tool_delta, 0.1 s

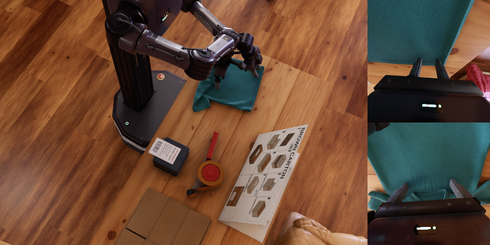R 178 1606 981, 0 100 0, -32 0 -95, 110. L 349 1604 1008, 40 91 -13, 33 -1 94, 36. Base. Camera 1624, 0 91 42, 100 0 0

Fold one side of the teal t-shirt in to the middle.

R500500500500500500500 L495510497500501503495 B500500500
